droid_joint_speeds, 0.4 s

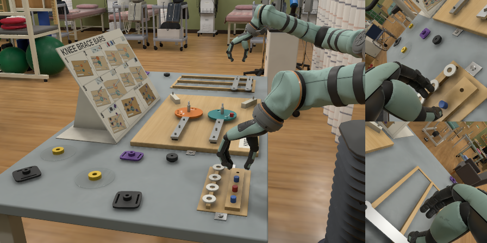R joints 50 82 -11 103 99 -93 57, 581 -392 120, 0 0 -100, 100 -1 0, 34, tips 12 16 104, 18 62 105, 3 63 105. L joints 86 110 -78 121 87 -50 59, 516 395 55, 0 0 -100, -100 0 0, 24, tips 12 -21 105, 20 -57 105, 6 -58 105. Torso joints 119. Base. Camera 482 1092 432, 21 -90 -37, -98 -22 -1

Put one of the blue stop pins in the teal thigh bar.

[0.00, 0.00, 0.00, 0.00, 0.00, 0.00, 0.00, 0.58, 0.000, 0.000, 0.000, 0.000, 0.000, 0.000, 0.000, 0.000, 0.000, -0.12, -0.07, -0.06, -0.02, -0.24, 0.15, 0.10, 0.70, 0.000, 0.000, 0.000, 0.000, 0.000, 0.000, 0.000, 0.000, 0.000, 0.000, 0.000, 0.000, 0.000]
